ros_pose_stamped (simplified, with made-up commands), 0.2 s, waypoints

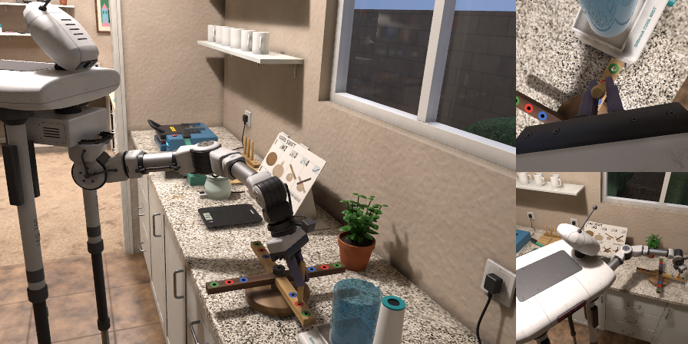R 934 -228 1026, 42 -13 -90, -31 -95 0, 14. Base. Camera 1037 -1197 1626, -21 92 -33, 97 24 4
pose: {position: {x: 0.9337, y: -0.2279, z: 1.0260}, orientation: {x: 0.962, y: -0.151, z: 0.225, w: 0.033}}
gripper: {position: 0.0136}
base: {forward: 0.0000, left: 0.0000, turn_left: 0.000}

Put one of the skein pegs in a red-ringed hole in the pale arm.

pose: {position: {x: 0.9338, y: -0.2276, z: 1.0115}, orientation: {x: 0.963, y: -0.144, z: 0.224, w: 0.033}}
gripper: {position: 0.0002}
base: {forward: -0.0001, left: 0.0000, turn_left: 0.000}
